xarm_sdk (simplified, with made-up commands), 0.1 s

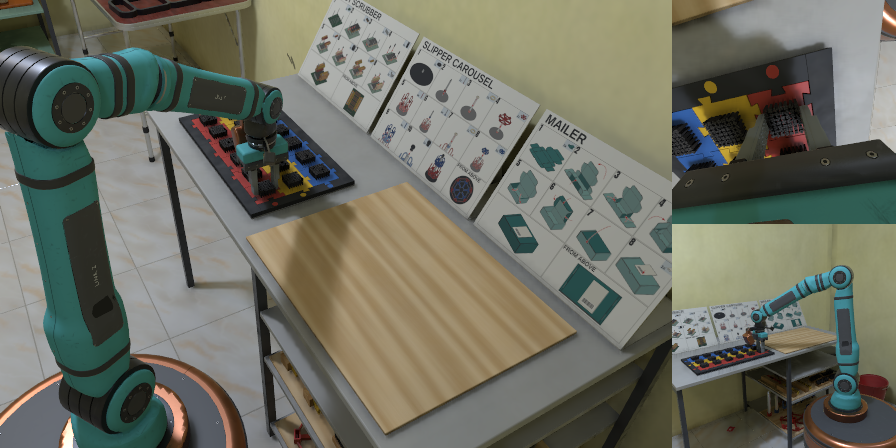R 577 191 32, 0 0 -100, -98 19 0, 41. Camera -84 -807 893, 51 58 -63, 76 -66 2
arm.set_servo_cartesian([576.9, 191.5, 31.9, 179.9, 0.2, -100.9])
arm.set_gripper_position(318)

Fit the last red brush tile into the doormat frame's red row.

arm.set_servo_cartesian([576.7, 191.3, 31.6, 179.9, 0.1, -100.9])
arm.set_gripper_position(450)
